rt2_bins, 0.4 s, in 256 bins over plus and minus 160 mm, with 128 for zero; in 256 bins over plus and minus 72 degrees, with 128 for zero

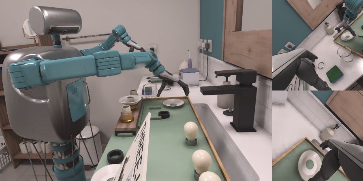R 623 55 71, 0 0 -100, 100 1 0, 96, tips 15 -24 116, 21 118 117, 4 119 118. L 428 333 226, 0 0 -100, -100 0 0, 96, tips 15 12 123, 21 -106 124, 4 -106 125. Base. Camera 567 -836 368, -14 95 -28, 99 11 -9

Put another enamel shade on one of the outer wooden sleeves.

0 128 128 122 127 128 128 0 128 130 129 128 124 130 128 124 130 128 128 128 128 128 128 0 128 128 128 128 128 128 128 128 128 128 128 128
